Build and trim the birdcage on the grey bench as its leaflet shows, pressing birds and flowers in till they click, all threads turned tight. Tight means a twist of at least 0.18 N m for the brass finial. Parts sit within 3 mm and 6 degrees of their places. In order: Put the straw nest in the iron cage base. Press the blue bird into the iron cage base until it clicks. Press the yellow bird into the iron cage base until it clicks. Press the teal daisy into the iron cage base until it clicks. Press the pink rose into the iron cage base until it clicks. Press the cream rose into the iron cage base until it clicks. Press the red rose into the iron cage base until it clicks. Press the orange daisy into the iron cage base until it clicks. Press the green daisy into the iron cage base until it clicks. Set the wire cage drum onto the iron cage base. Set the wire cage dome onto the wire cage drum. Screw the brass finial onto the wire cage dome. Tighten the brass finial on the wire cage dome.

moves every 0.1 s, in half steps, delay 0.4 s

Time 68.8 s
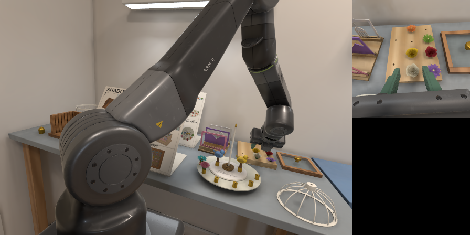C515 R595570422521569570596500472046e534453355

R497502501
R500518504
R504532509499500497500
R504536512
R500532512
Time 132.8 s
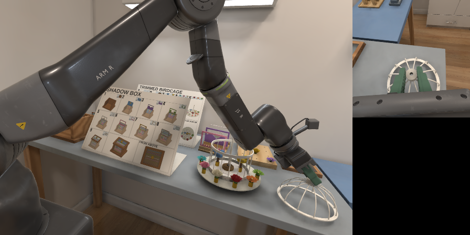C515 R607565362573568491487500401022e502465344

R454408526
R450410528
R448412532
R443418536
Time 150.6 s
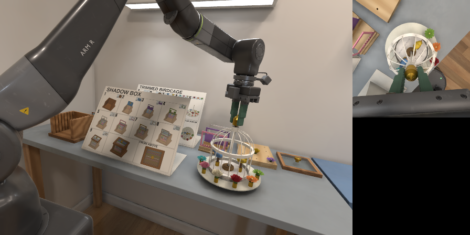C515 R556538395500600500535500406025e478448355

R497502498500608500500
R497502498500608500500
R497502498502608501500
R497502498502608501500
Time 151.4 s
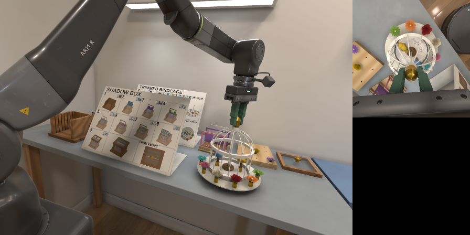C515 R556539396500600500416500446025e478449355

R497500498502608501500
R497500498502608501500
R497500498500608500500
R497500498501608503500
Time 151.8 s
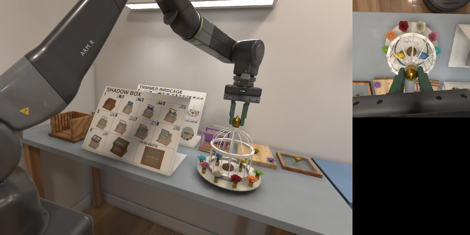C515 R556539396501600500403500526025e478449355

R497500498502608501500
R497500498502608501500
R496500500502608501500
R496500500502608501500
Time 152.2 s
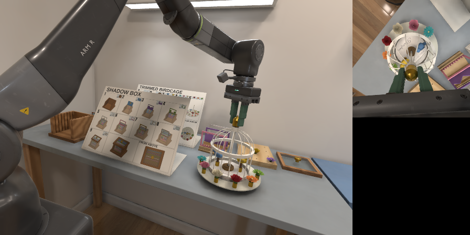C515 R556539395501600500454500589025e478448355

R496500500502608501500
R496500500502608501500
R496500500500608500500
R496500500500608500500
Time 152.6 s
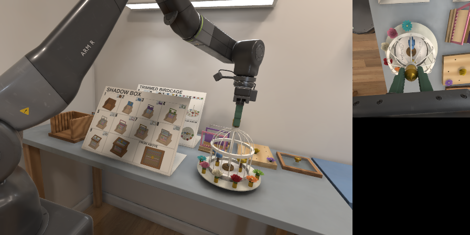C515 R556539395500600500543500590025e478449355

R496500500500608500500
R496500500500608500500
R497500498502608501500
R497500498502600501500
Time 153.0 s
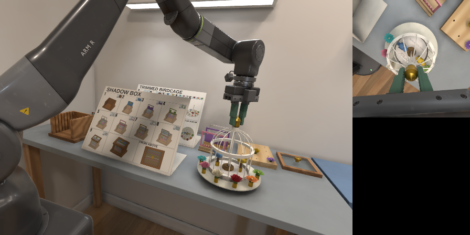C515 R556539395500600500596500529025e478449355

R497500498500562500500
hold
hold
R496500500500500500500
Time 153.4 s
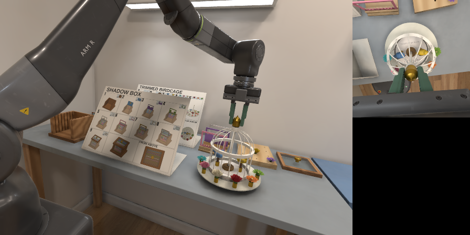C515 R556539395500600500591500459025e478449355

hold
hold
R497500498500500500510
hold
hold
R497500498500498500500
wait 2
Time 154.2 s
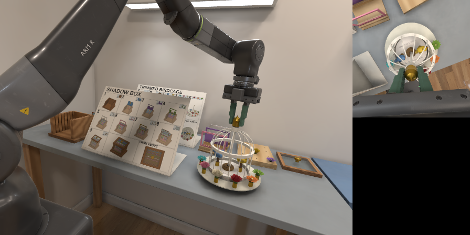C515 R556539395500600500576500435025e478449355

R498498499500492500500
R497498501500450500500
R497498501500406500500
R498496499501386498500
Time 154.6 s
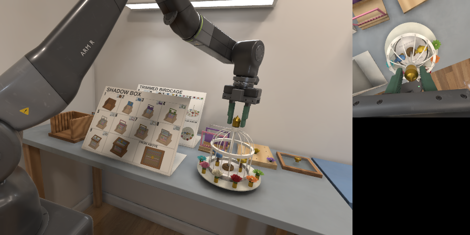C515 R555539395500600500576500435035e478449355

R498498499501382498500
R497498498500384500500
R497498498500384500500
R498498499500382500500
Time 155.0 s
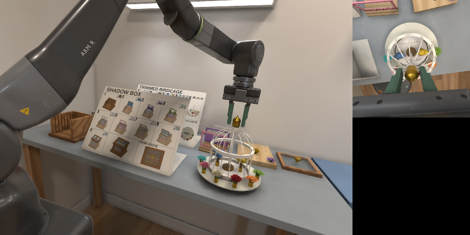C515 R555539396500600500595500468035e478449355

R498498499500382500500
R498498499500384500500
R497498498501384498500
R497498498501382498500
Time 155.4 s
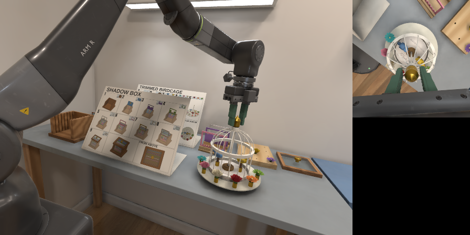C515 R556539395500600501585500553035e478449355

R498496499499382497500
R498498499498384499500
R497498498500384500500
R497498498500382500500
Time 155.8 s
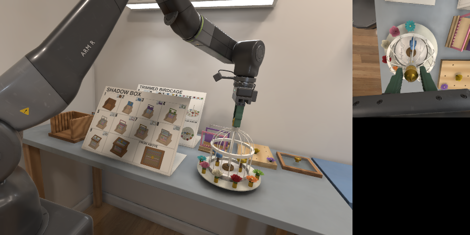C515 R556539396500600500522500597035e478449355

R498498499498382499500
R498498499499384497500
R498498499501384498500
R497498498500382500500
